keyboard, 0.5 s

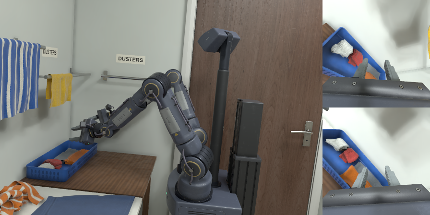R -373 344 1591, -91 38 -15, -38 -68 63, 45. L -387 347 1384, -84 29 45, 1 -83 56, 42. Base. Camera 552, 1 13 99, 100 -8 0

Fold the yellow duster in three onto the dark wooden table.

R> d1 r7 s7 i3 q2 j4 L> d1 r8 s7 i2 q1 j2
